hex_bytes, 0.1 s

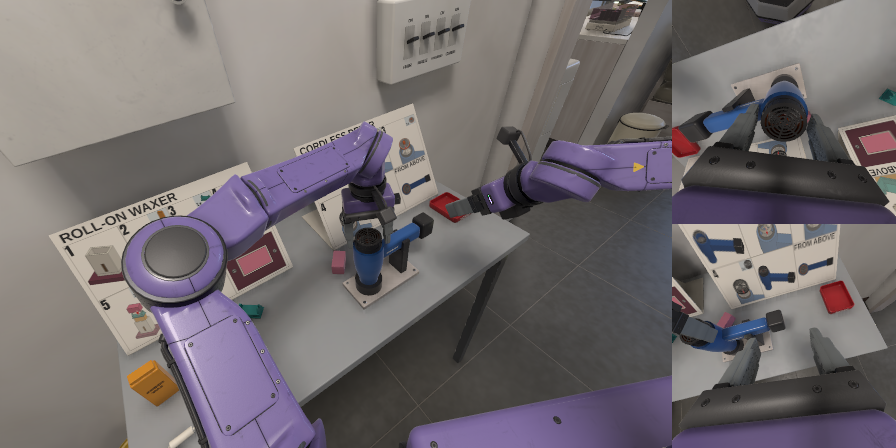R 236 405 490, -32 72 61, 88 0 47, 70. L 31 465 467, 0 100 0, -99 0 -11, 69. Base. Camera 640, -5 67 74, 100 8 0

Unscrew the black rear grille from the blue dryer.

80080080080080080041680680180580080180AAE7800800800
